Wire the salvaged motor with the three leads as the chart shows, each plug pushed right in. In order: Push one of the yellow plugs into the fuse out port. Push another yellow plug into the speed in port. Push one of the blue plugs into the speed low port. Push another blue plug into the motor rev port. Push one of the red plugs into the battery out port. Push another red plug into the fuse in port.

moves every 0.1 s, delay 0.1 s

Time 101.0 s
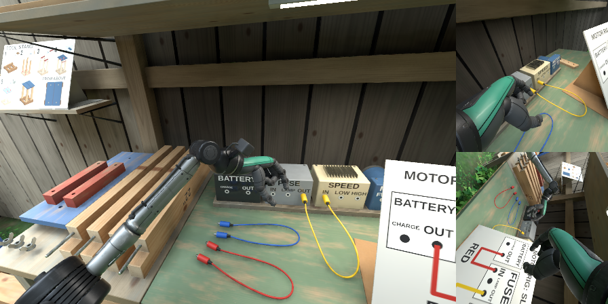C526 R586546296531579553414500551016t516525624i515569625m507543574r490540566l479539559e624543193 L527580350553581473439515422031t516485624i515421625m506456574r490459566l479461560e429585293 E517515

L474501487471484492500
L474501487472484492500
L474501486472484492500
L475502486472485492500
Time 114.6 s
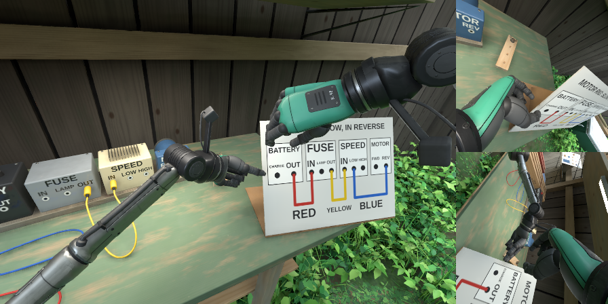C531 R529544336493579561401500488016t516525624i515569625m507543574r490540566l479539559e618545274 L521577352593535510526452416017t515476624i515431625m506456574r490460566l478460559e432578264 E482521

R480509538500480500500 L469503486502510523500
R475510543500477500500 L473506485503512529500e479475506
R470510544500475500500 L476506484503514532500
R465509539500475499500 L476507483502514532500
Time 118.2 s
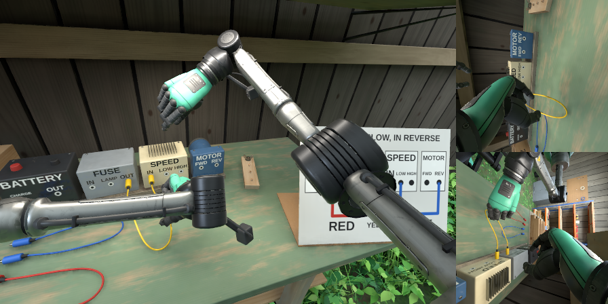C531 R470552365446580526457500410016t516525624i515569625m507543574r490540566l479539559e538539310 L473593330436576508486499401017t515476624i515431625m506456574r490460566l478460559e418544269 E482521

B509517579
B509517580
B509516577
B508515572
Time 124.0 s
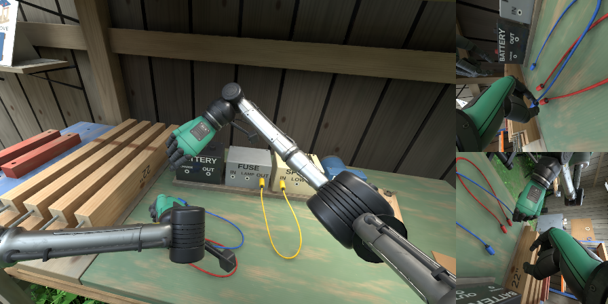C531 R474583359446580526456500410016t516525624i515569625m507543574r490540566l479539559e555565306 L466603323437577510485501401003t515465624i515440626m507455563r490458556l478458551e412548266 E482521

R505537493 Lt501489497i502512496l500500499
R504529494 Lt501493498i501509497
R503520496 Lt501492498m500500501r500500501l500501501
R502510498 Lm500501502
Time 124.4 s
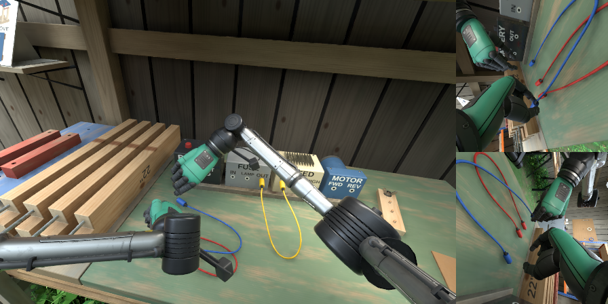C531 R476598357446580526456500410016t516525624i515569625m507543574r490540566l479539559e558572303 L465603321436577509485500401003t516466625i516440626m507455563r490457556l478458551e412548266 E482521

R501504499 Lr500500502
hold
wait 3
R499499500 L499499499
hold
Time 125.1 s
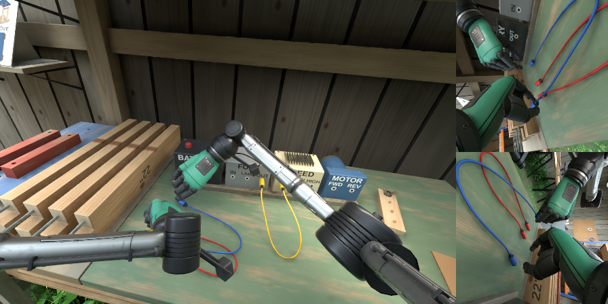C531 R476600357446580526456500410016t516525624i515569625m507543574r490540566l479539559e558572302 L465603321436577509486500401003t516466625i516440626m507456564r490457558l478459552e412548266 E482521

hold
hold
R498505501501506501500e508504498
R497511503501512502500
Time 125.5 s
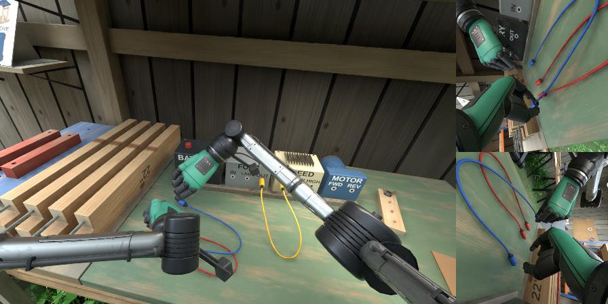C531 R476600357446579528454500411016t516525624i515569625m507543574r490540566l479539559e559573302 L465603321436577509486500401003t516466625i516440626m507456564r490457558l478459552e412548266 E482521

R496515504501515503500 L500500500
R496516504502514503500
R497517502502510503500
R498517501501506502500
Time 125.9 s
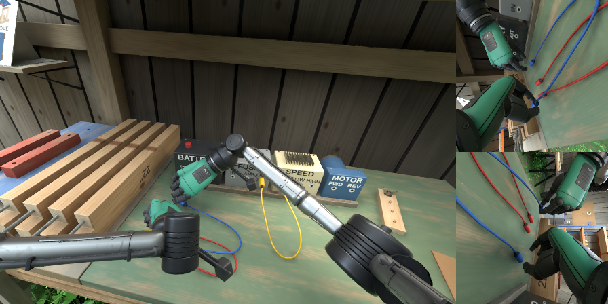C531 R474607359450577540438500421016t516525624i515569625m507543574r490540566l479539559e564578298 L465603321436577509485500401003t516466625i516440626m507456564r490457558l478459552e412548266 E482521

R499516501
R500513500
R500508499
R500503499
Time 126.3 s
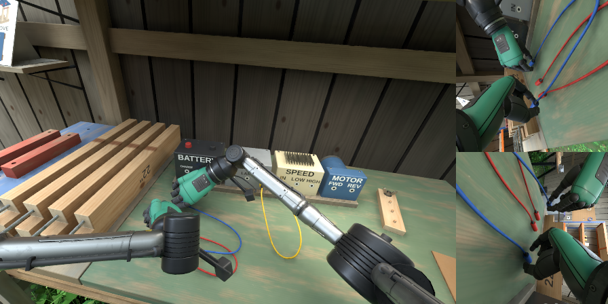C531 R474612359450577541436500423016t516525624i515569625m507543574r490540566l479539559e564580297 L465603321436577509486500401003t516466625i516440626m507456564r490457558l478459552e412548266 E482521

Lt500490497i501508498m500500501l501500501
hold
hold
R500501500
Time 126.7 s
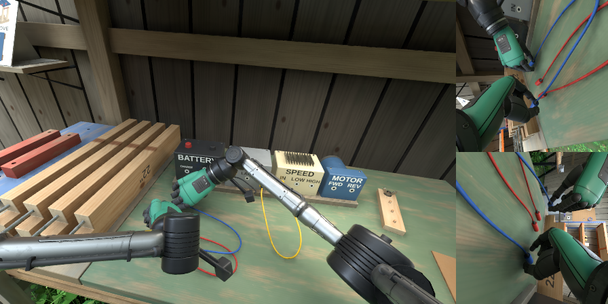C531 R474612359450577541436500423016t516525624i515569625m507543574r490540566l479539559e564581297 L465603321436577509486500401003t515465625i515439626m507456565r490457558l478459553e412548266 E482521

R500502500
R500503500
R500500500i500499500
Rt501505499i501494499m500500499r500500499l500500499
Rt501511498i502489497m500500497r500500497l500500497
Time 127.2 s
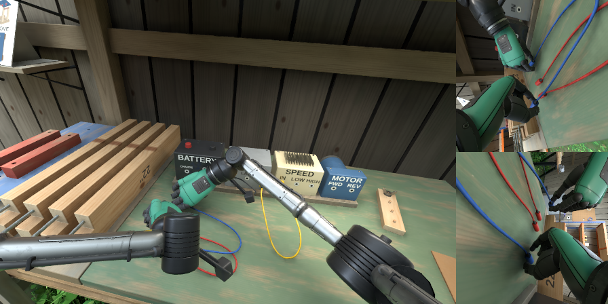C531 R474613359450576541436500423015t515525624i515569625m507543574r490540566l479539559e563581297 L465603321436577509486500401003t515465625i515439626m507456565r490457558l478459553e411548266 E482521

Rt501513497i502487496
Rt501510498m500500497r500500497l501500497
Ri501493499m500500497r500500497
Rt501504499i500496500m500500497r500500497l501501498
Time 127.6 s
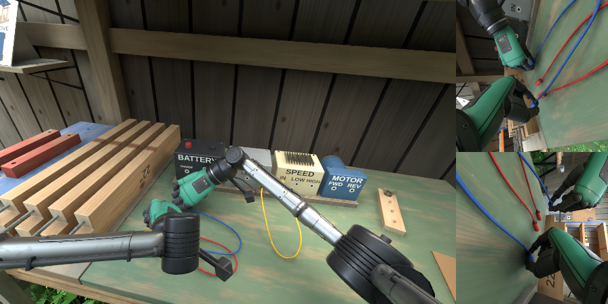C531 R474613359450577541436500423003t515533623i516560623m507543571r490540563l479539556e563581297 L465603321436577509486500401003t515465625i515439626m507456565r490457558l478459553e412548266 E482521

R499500500t500498501i499501501m500500497r500500497l500501498
R499501501t500499500m500500497r500500497l500500498
Rt500502500i500498500m500500497r500501498l500501498
Rt501504500i501497500m500501498
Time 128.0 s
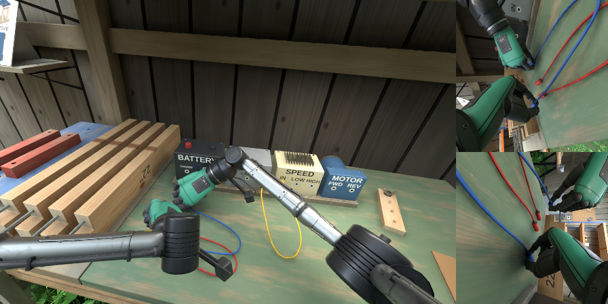C531 R474613359450576541436500423005t515532623i516561624m507543567r490540560l479540554e563581297 L465603321436577509486500401003t515465625i515439626m507456565r490457558l478459553e411548266 E482521

R499501500t501505499i501495499m500501498r500501499
Rt501506498i501494498r500501499l500501499
Rt501507498i501493498m500501498r500501498
Rt501509497i501492497
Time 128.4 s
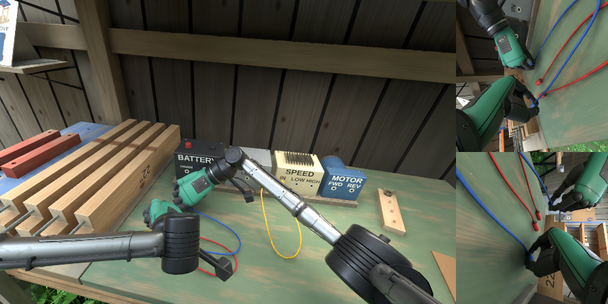C531 R474613360450576541436500423004t515533623i516560624m507544564r490541558l479541552e563581297 L465603321436577509486500401003t515465625i515439626m507456565r490457558l478459553e411548266 E482521

Rt501510497i501490497r499501499
R500493500l500500499
R500482500r499501499
R500472501501501500500t501506498i501494498r500501499
R501468500501503499500t500502500i500498500 L500498499t501492498r500501500
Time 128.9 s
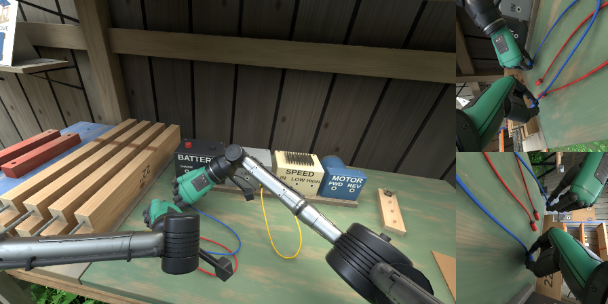C531 R474610359450576541437500423003t515534623i516560624m507545563r490542556l478542551e563580297 L465603321436577509486500401003t515465625i515439626m507456565r490457558l478459553e412548266 E482521

R502463499502507498500m500500501r500500501l500500501 L500489499499503500500
R506458499503511498500t500503500i500497499 L500476500498507501500
R516462499505516497500t500505499i501495498m500500502 L499466506497514502500
R528470499507522495500i501495499r500500501l501499501 L496464512495521503500
